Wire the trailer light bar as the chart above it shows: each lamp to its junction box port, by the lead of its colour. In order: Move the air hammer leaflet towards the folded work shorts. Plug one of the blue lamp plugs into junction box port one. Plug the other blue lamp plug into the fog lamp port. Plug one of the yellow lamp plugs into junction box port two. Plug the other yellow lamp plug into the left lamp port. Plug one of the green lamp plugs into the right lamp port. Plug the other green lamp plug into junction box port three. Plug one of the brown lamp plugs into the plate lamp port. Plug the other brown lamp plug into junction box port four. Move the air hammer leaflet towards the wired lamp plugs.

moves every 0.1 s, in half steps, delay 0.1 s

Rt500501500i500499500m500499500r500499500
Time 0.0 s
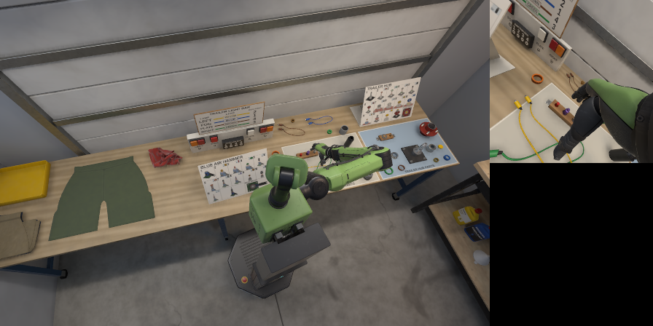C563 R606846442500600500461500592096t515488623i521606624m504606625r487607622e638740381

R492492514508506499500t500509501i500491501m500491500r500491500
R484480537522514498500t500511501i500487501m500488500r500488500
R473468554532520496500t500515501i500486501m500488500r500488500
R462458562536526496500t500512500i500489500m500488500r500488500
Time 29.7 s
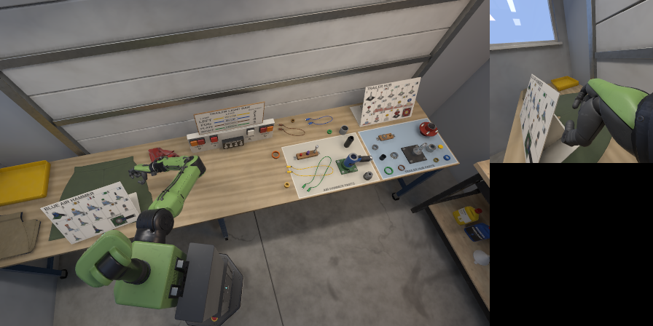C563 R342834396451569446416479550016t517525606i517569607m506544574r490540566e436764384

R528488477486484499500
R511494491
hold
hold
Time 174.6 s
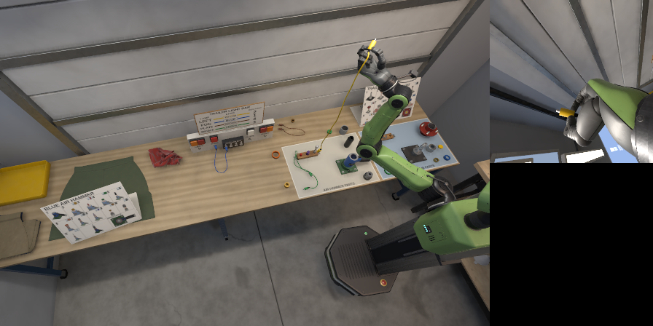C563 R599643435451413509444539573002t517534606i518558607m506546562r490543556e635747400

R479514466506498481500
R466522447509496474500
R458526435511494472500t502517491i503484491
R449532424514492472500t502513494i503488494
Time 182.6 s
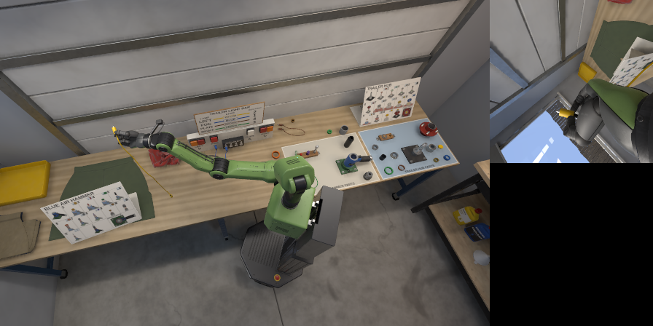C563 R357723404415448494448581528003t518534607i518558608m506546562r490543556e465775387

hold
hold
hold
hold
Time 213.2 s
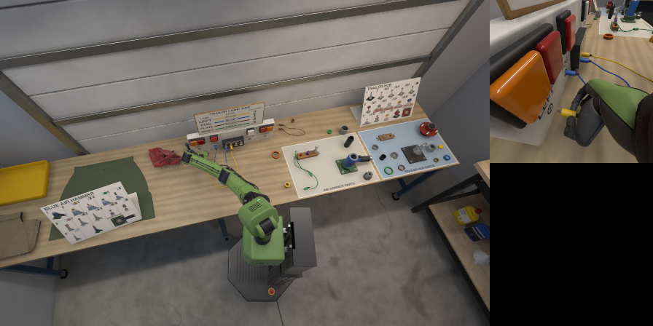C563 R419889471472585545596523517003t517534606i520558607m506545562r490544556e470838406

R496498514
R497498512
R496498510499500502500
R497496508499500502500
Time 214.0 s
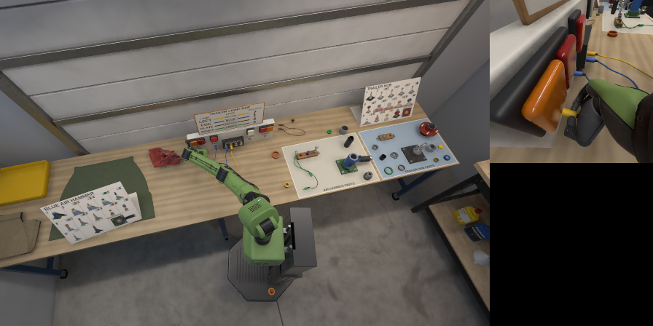C563 R418888475469584544595526517003t517534606i519558607m506545562r490544556e467834406

R495496520500500504500t503516491i502484491
R493496519500498504500t503517491i502482490
R495498516
hold
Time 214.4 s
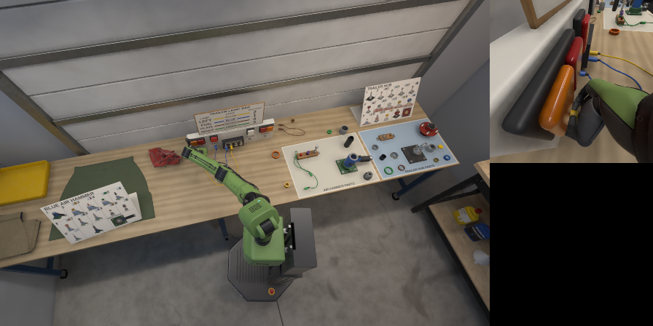C563 R417888477467584544594529516002t515535605i519559607m506545563r490544556e465832407

hold
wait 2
R495500511
R496502514501498503500
R495504516
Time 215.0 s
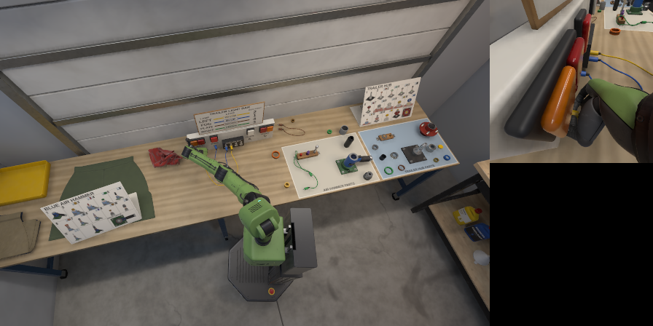C563 R417888477467584544594529517002t515536605i518559608m506545563r490544556e465832407

R494502517498498503500
R493502519
R493502519
R493502519501498503500
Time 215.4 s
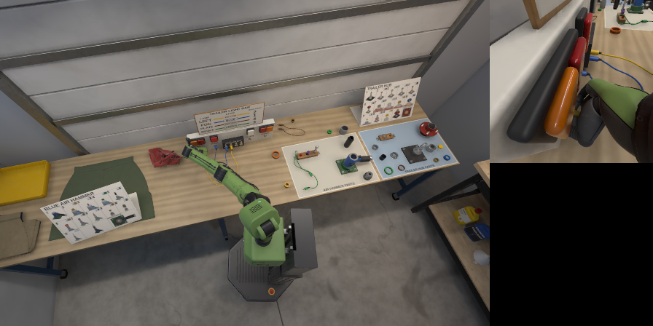C563 R417888477466584543594530516001t513536604i518559607m506545563r490544556e464831407

hold
R494502517
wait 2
R495504511
R497508505498500499500t507515493
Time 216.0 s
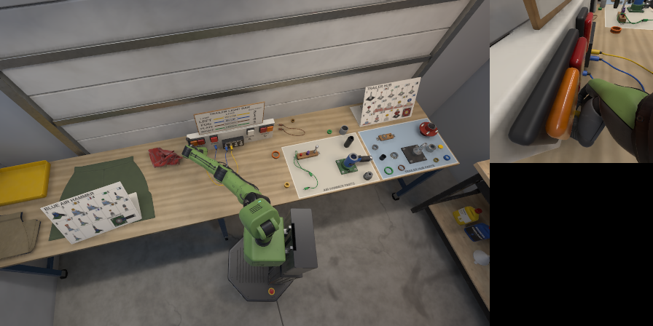C563 R416888478466583543594530516001t513536604i518559607m506545563r490544556e464831407

Rt506509497i502488493m500499502r500498502
Rt504499502i500500498m500500506r500499505
Rt503490502i499509500m500499510r500497507
Rt503489503i499510501m500499509r500499506
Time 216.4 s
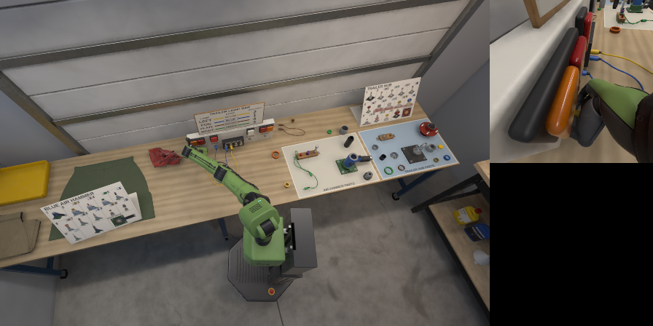C563 R416888478466583543594530516003t515535605i518561606m506544567r490542559e464831407

Rt502490502i499509502m500499505r500499507
Rt500496501i499503501m500499505r500499506
Rt500499500m500500504r500499502
R501504503
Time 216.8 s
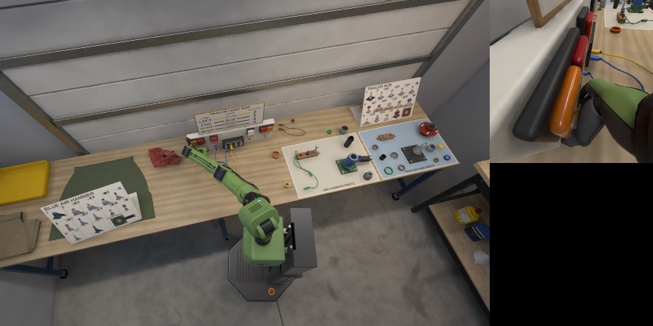C563 R416888478466584543594530516017t517524607i517570608m506543570r490540567e464831407

R504494498500500496500m500501505
R508484491501500491500m500501506
R513476480497502489500
R515472469496506488500m500501500
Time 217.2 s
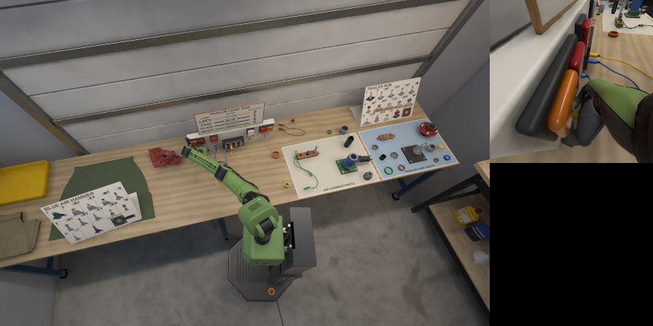C563 R417886477469585543595526516017t517524607i517569608m506544576r490540566e465832407

R515474465494508487500m500500498
R513480464491508488500
R512488465491508488500
R511490467492506490500
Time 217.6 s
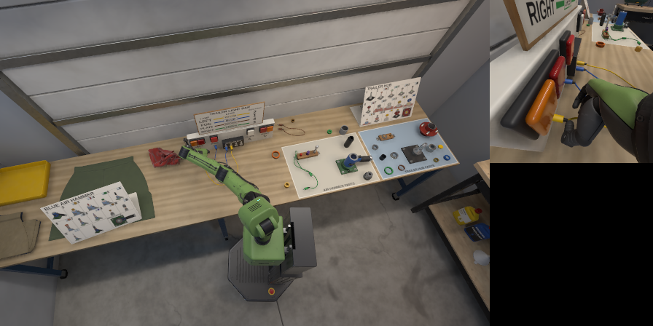C563 R421881469479589540598518509017t517524607i517569608m506544575r490540566e466833407

R509492470495504492500
R508494476497502493500
R506498487498502496500
hold
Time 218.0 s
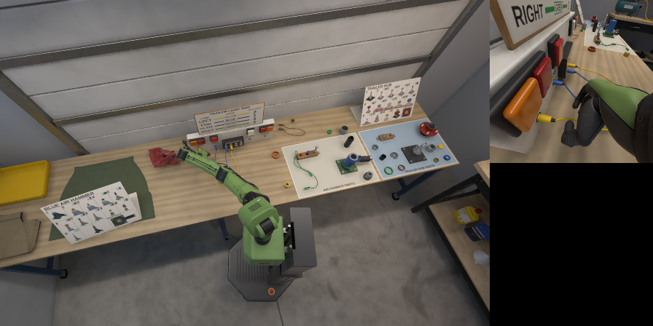C563 R423880464485591538599513506017t517524607i517569608m506544575r490540566e466834406

hold
hold
hold
R486496496499490502500
R470492491500478504500
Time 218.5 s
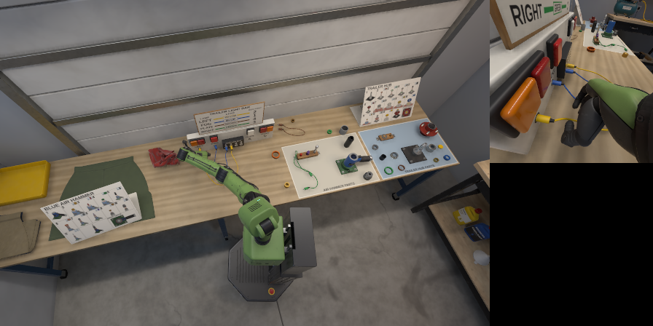C563 R422880464485592538599513506017t517524607i517569608m506544575r490540566e466834406

R457486485499470506500
R449482480499464506500
R438478475499454509500
R433476468502448508500
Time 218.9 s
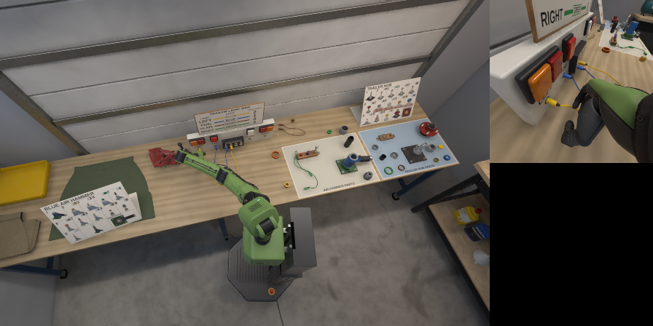C563 R414877461475591533595517525017t517524607i517569608m506544575r490540566e467836405

R433470463502446508500
R435466460503446507500
R441466459506450506500
R448468458506454506500
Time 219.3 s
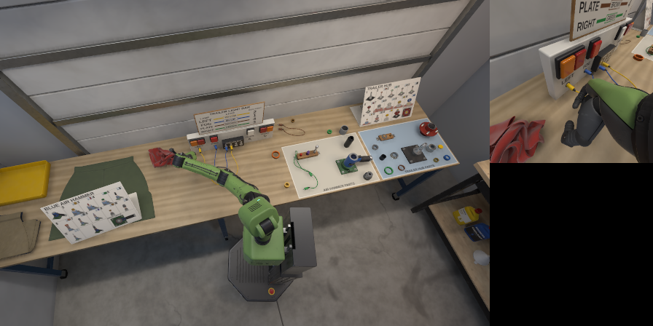C563 R398870452458589520575521563017t517524607i517569608m506544575r490540566e467839403

R456472461507460504500
R465474466507466504500
R479484477503480502500
hold
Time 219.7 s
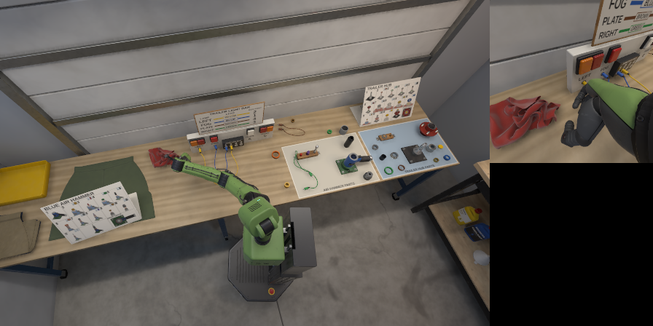C563 R390864444452587512554519582017t517524607i517569608m506544575r490540566e468841402

hold
hold
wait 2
B498500500
B493500502
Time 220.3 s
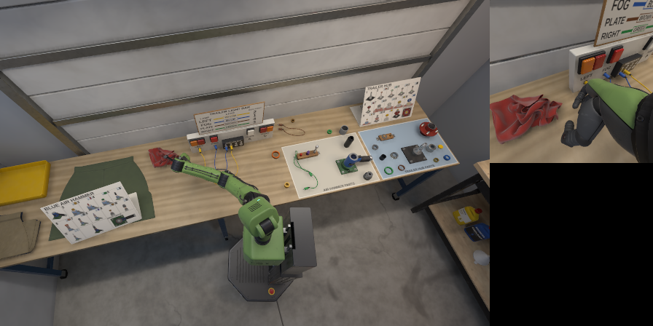C563 R389864444451587511553520582017t517524607i517569608m506544575r490540566e468841401

B488500503
B483500504
B478500505
B473500507
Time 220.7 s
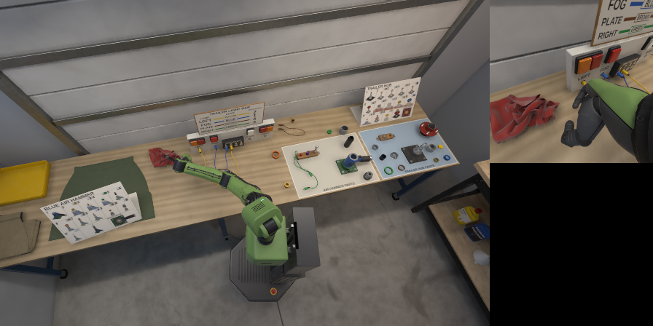C563 R393864443451587511553520583017t517524607i517569608m506544575r490540566e472841401

B468500509
B464500510
B459500511
B455499511
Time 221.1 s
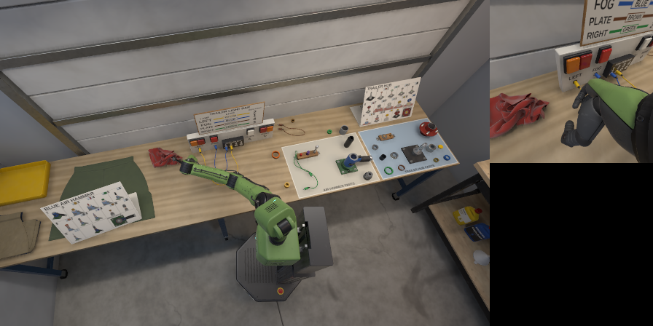C563 R403864439451587509551520584017t517524607i517569608m506544575r490540566e483841400

B451499513
B447499512
B444499512
B440499514
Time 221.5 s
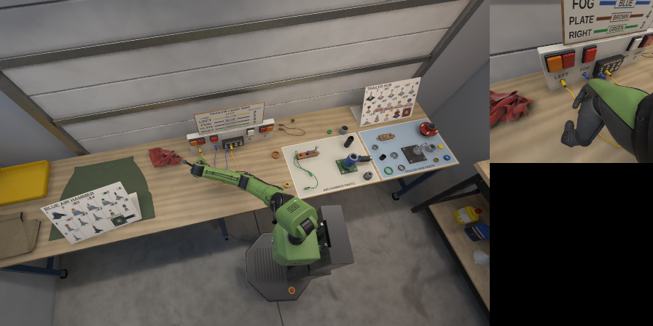C563 R418864435451587508548520586017t517524607i517569608m506544575r490540566e499841398

B437499515
B434499516
B432499517
B429499517
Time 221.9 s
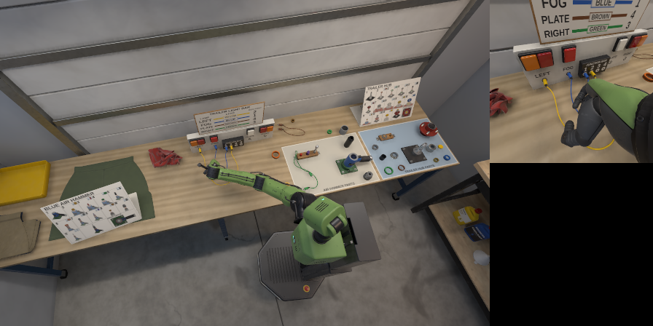C563 R439864430451587506544520588017t517524607i517569608m506544575r490540566e522841397

B427499517
B426499518
B425499519
B424498520
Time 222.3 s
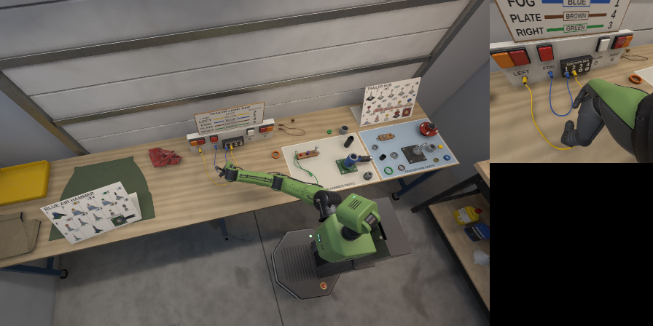C563 R460864427450587503540520589017t517524607i517569608m506544575r490540566e547841397

R499500499 B422498520
B422498518
R501500501 B422499517
B423499518
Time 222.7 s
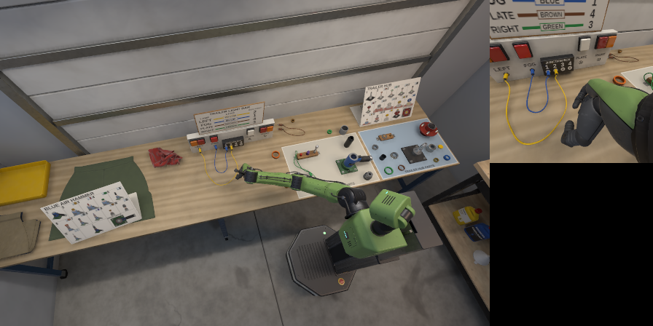C563 R489864422450587500534520592017t517524607i517569608m506544575r490540566e575841398

B424499519
B425498519
B426498518
B427499517
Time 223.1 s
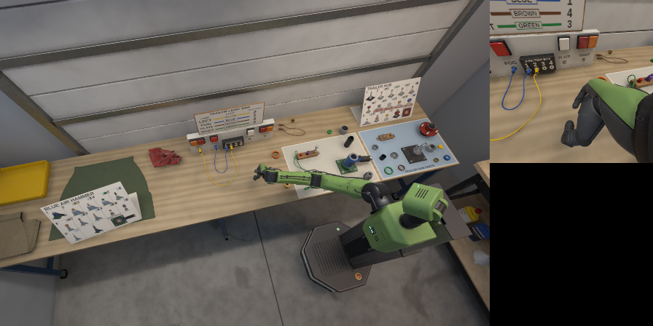C563 R514864421450587497529520594017t517524607i517569608m506544575r490540566e602841401

B429499516
B432499517
R499500498 B435499517
B437499515
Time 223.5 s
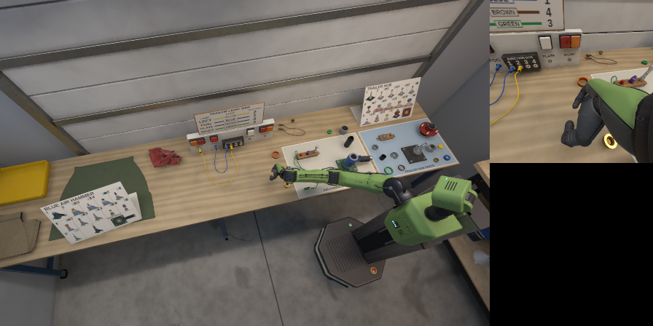C563 R539864421450587495524520595017t517524607i517569608m506544575r490540566e627841406

B440499514
B443499513
B448499513
B451499512
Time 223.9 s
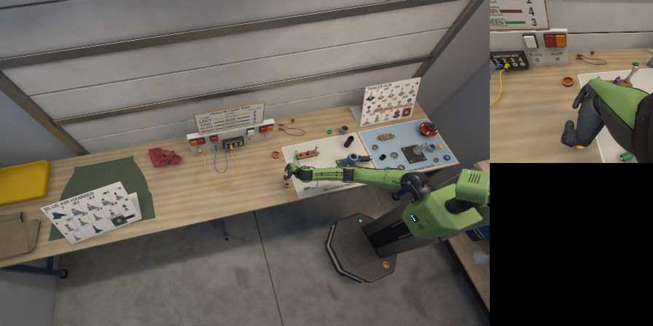C563 R559864421451587493520520596017t517524607i517569608m506544575r490540566e648841410

B455499510
B460499509
B464499508
B468500507
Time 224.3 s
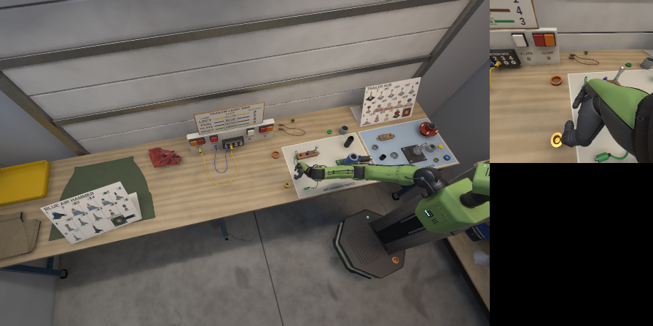C563 R575864422451587491517520597017t517524607i517569608m506544575r490540566e663841414

B473500505
B479500505
B484500505
B488500504
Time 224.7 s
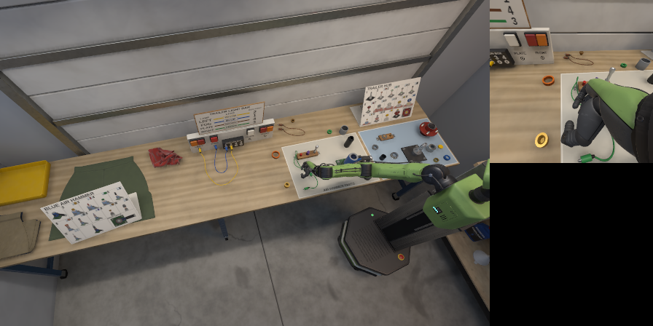C563 R583864424451587490515520597017t517524607i517569608m506544575r490540566e673841417

B493500503
hold
hold
hold
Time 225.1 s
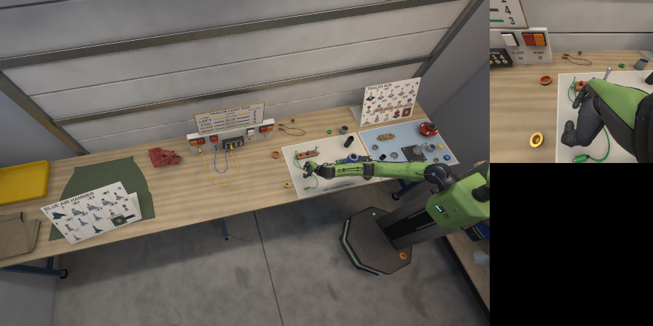C563 R587864424451587490515520597017t517524607i517569608m506544575r490540566e676841418

hold
hold
R506512501506490501500
R510528501512478504500
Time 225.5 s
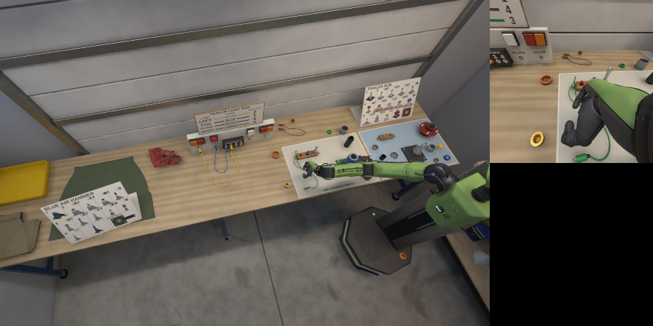C563 R587864424451587490514520597017t517524607i517569608m506544575r490540566e676841418

R517542501516470506500
R521544498519464507500
R528548491521458506500
R532548483519454504500
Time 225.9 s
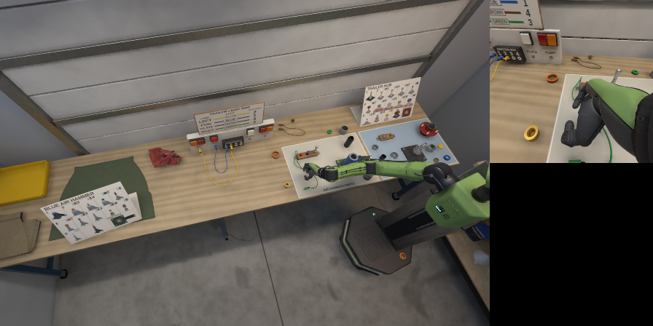C563 R590872424450586489494509599017t517524607i517569608m506544575r490540566e684846424

R536544478517456503500
R538538477514460503500
R538534477511466502500
R533528478508470502500
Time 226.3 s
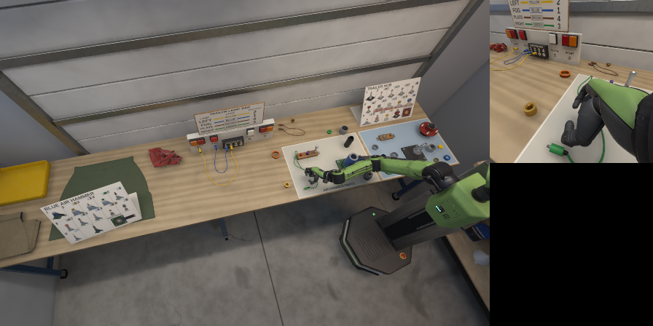C563 R596880420452586485466497594017t517524607i517569608m506544575r490540566e698850432

R529522478506474501500
R524518482506480501500
R514510488
R506504494500496500500
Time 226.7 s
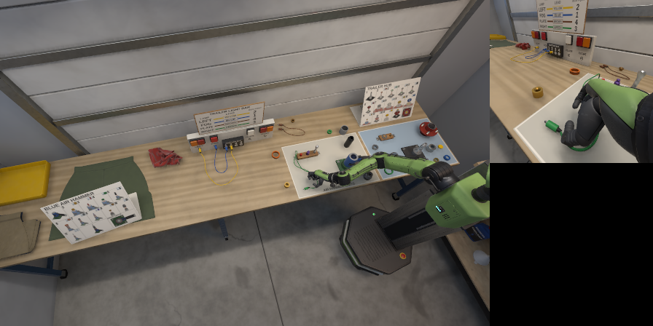C563 R603886416455587481446491584017t517524607i517569608m506544575r490540566e706850437

hold
hold
hold
R488500489499502498500
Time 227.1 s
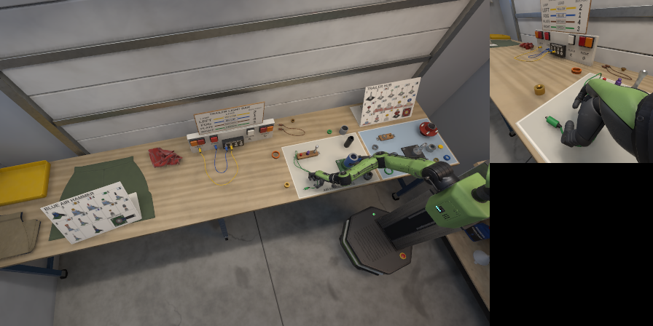C563 R604886415455587480445490583017t517524607i517569608m506544575r490540566e706850438

R477502479495502496500
R470510472494504494500
R471520474491504494500
R480528480492502496500
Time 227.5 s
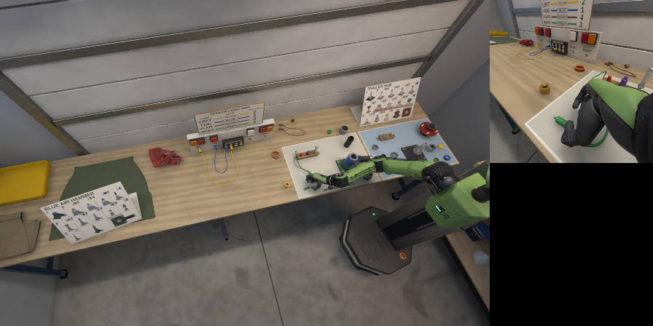C563 R599888411457588478446495584017t517524607i517569608m506544575r490540566e703853432

R490532488493502497500
R495532496495502496500
R498528501
R500524500497500499500
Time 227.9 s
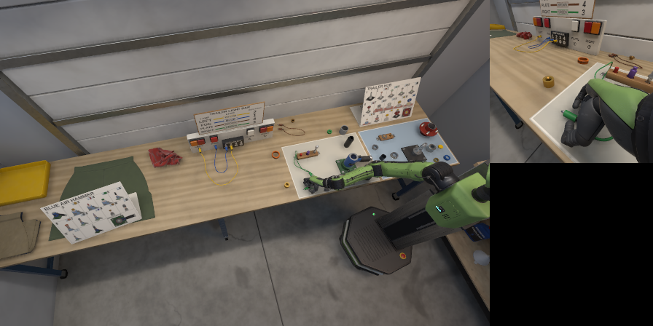C563 R597894408459588474448500585017t517524607i517569608m506544575r490540566e700856425

R502520499497500499500
hold
R500504500
Rt500504500i500496500
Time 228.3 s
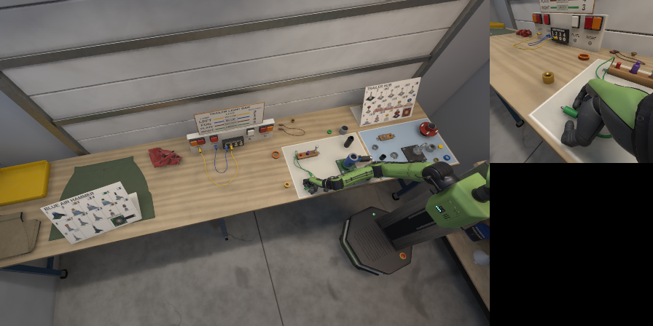C563 R597897408459587473447502585017t517524607i517569608m506544574r490540566e701856424

Rt500505499i500495500
hold
Rt500503500i500495500
Ri500496500
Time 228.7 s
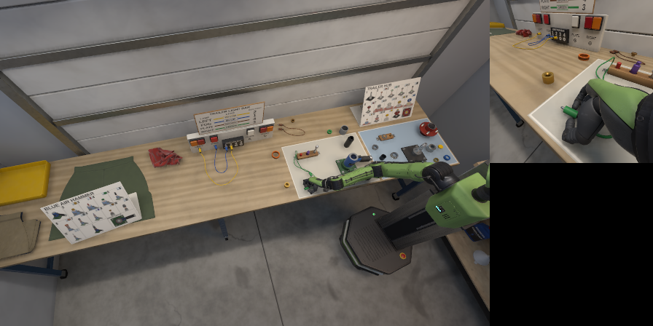C563 R597897408460587473447502585011t517529606i518565607m506544574r490540566e700856424

Ri500496500
Rt500502500i500496500
Rt500503500i500496501
Rt500504500i500496501
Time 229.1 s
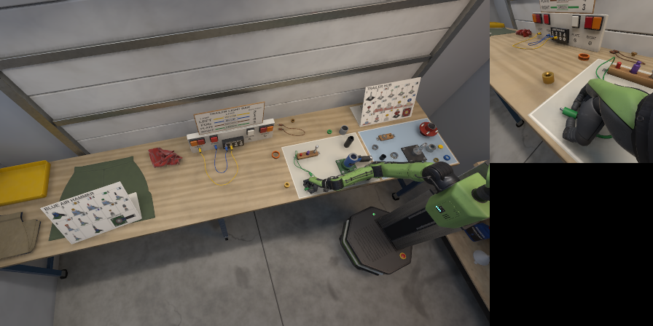C563 R597897408460587473447502585006t517531606i518561607m506544574r490540566e700856424

Rt500501500i500500501
Rt500501499i500498499m500500499r500500499
Rt501503497i501496497m500500497r500500497
Rt501505497i501494497
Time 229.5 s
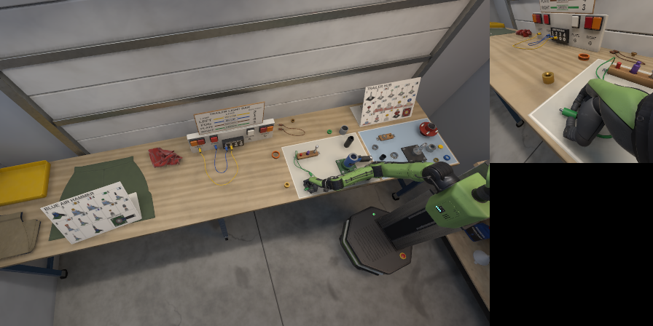C563 R597897408460587473447502585005t517532606i518559608m506544574r490540566e700856424

Ri501495498m500500497r500500497
Rt500505498i501494498m500500497r500500497
Rm500500497r500500497
Rm500500497r500500497
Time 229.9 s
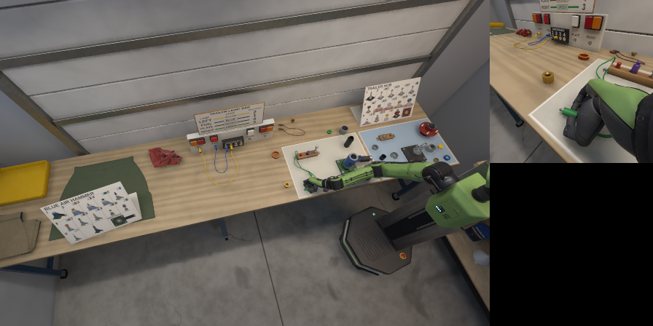C563 R597897408460587473447502585003t518534606i519559607m506544570r490540562e700856424

R500498500t500507497i501492497m500500497r500501497
R500480500503500501500t501512494i502487493m500500497
R499456503504502502500t502514493i503486492m500500497r500501498
R498432504504506507500t501510496i502490495m500500497r500501498
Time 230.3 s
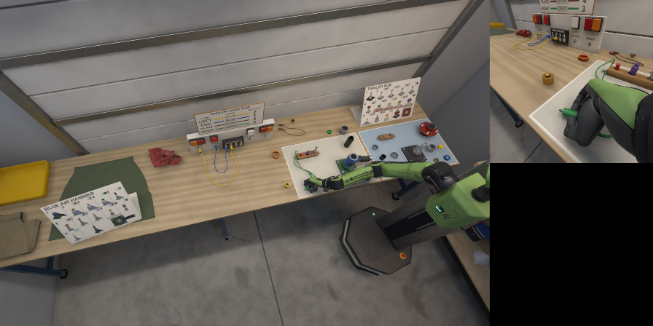C563 R597895408459588474447501585002t517534606i518558607m506544566r490541558e700856425

R497418507503508508500t501507497i501493496m500501498
R497404514504514509500m500501498r500501498
R500394522504520509500i502492495r500501499
R500390529502524511500t501510495i502490494r500501499
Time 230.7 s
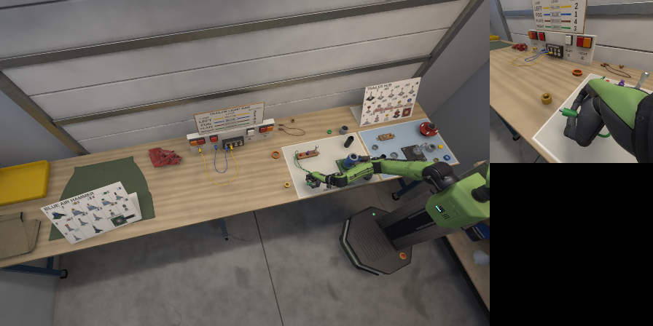C563 R597877411452586480455496589003t517534606i518558607m506545563r490542556e698852429

R500390533502526511500t502512494i503488493
R501390538501528512500t502513493i502487492
R502390539500526514500t503515492i501485491
R503390537502522518500t504517491i496485490
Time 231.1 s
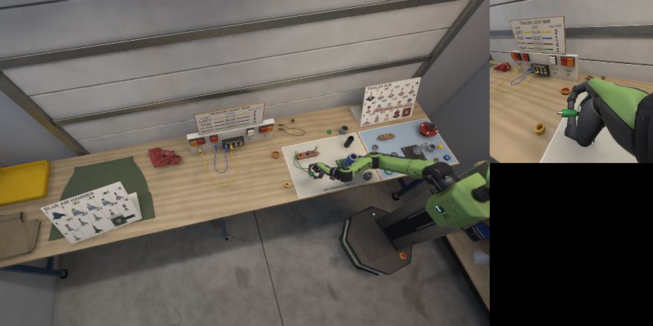C563 R596853418442581491473492596001t516534606i526557607m507545563r490543556e691844434

R503390534503518522500
R504388531505512526500t504515492i501486491
R503388527505508530500t504510495i501490495m500501499r500501500
R502388525505506530500t503506497i500493497
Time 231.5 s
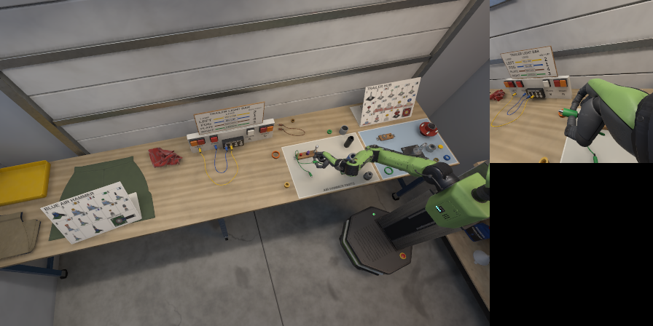C563 R596829426429570500486486598002t517534606i520558607m507545562r490543556e687834440

R500390522504506531500
R500388519499506532500m500500501
R500388519496508534500
R500388519492508534500
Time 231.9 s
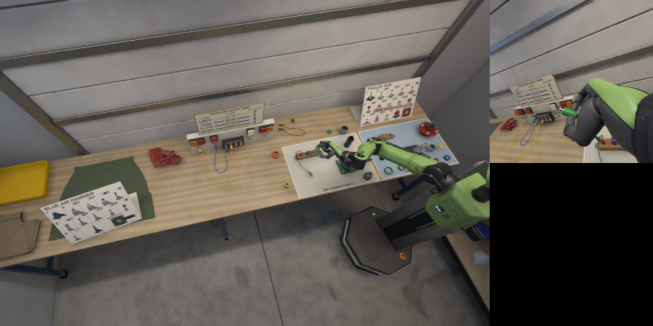C563 R596805430415552504494483598003t518534606i518558608m506546562r490544556e685823446

R502390518485508536500t501508496i502492495
R501390516478508536500t501510496i502490494
R501390516472508538500t501512495i502488493
R500396514467506537500t502513493i503487492
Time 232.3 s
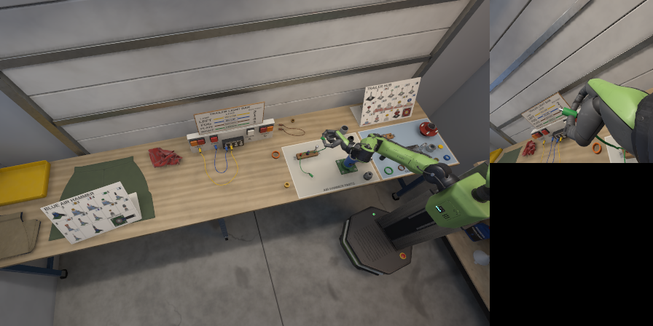C563 R596781434405530505503495600003t518534606i518558608m506546563r490544556e682815448

R502406513465504535500t502515492i503485491
R502416511468504531500t503517491i504484490
R501424509469502530500
R500428507471500529500
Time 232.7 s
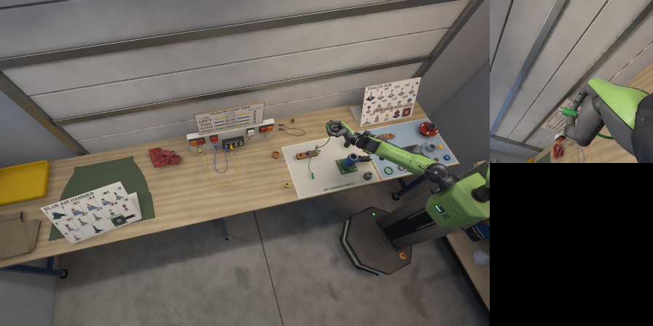C563 R595761436400507503505521598002t518534606i518558607m506546563r490544556e674811442

R500428507471498529500
R501424504471496529500
R499418503472494530500
R499408503474492537500
